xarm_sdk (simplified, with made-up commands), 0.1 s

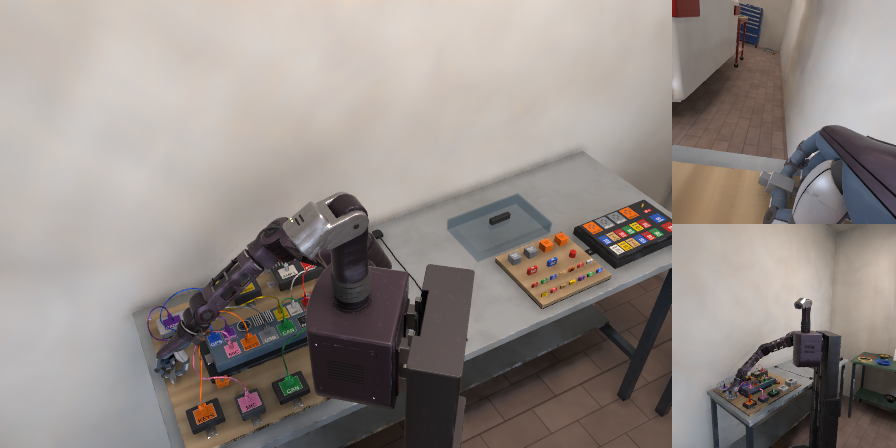R 550 -82 21, -12 40 -91, 95 31 1, 2, tips 15 28 90, 16 49 92, 6 37 55, -8 36 49, -18 35 45. Base. Camera -145 697 1311, 22 -72 -65, -97 -25 -6
arm.set_servo_cartesian([550.3, -82.2, 21.2, 179.3, -24.8, 108.3])
arm.set_gripper_position(26)
arm.move_thumb(15.2, 27.8, 90.0)
arm.move_index(15.9, 48.5, 92.4)
arm.move_middle(5.5, 37.3, 55.0)
arm.move_ring(-8.0, 35.7, 48.8)
arm.move_little(-18.4, 34.6, 44.6)
base.move(0.0, 0.0, 0.0)

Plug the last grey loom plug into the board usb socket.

arm.set_servo_cartesian([550.0, -82.6, 16.8, 179.4, -24.8, 108.2])
arm.set_gripper_position(6)
arm.move_thumb(15.8, 31.1, 88.9)
arm.move_index(16.5, 43.9, 90.1)
arm.move_middle(5.5, 37.3, 55.6)
arm.move_ring(-8.1, 35.7, 48.6)
arm.move_little(-18.2, 34.7, 44.6)
base.move(0.1, 0.2, 0.0)
